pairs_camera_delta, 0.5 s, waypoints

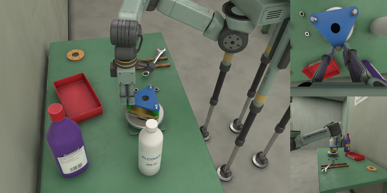R -58 -1 924, -2 68 73, 4 73 -68, 27. Base. Camera 816, 2 -68 -73

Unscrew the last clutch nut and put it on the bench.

position x=+3 y=-4 z=+3 rotation rx=-1.2 ry=+42.3 rz=+45.7 | base forward=+0 left=+0 turn_left=+0.0
